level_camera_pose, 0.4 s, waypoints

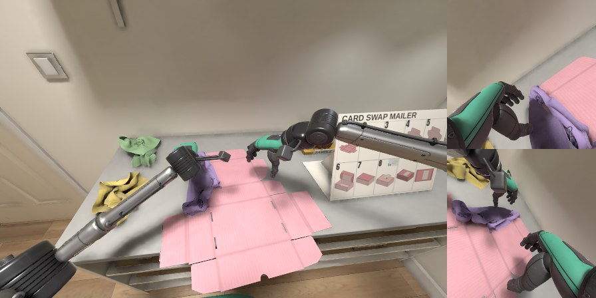R 129 365 335, 0 100 0, -67 0 74, 78, tips 15 0 125, 21 93 126, 4 94 126, -12 94 122, -27 95 107. L -105 412 387, -6 96 26, 20 27 -94, 56, tips 16 -13 125, 22 -85 127, 4 -83 127, -14 -84 123, -28 -91 109. Base. Head -6 33. Camera 488, 1 66 75, 100 -1 0
R532591334500600500433500574078t500500500i500500500m500500500r500500500l500500500 L474603347494596526520527406056t500500500i500500500m500500500r500500500l500500500 B500500500 E500500

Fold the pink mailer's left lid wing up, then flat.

L479607317498600505521506402073t500510499i499494499m500493499r501493499l500498499 E501500
